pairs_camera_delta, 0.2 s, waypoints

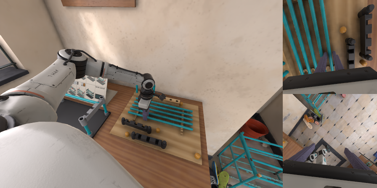R 470 350 60, 0 77 64, 26 62 -74, 128. L 28 139 684, 0 77 64, -33 61 -72, 25. Base. Head 40 40. Camera 573, 0 -77 -64

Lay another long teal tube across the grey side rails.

L: position x=+0 y=+0 z=+0 rotation rx=+0.1 ry=+0.0 rz=-0.1 grip=-25 | head pan=-0.1 tilt=+0.0
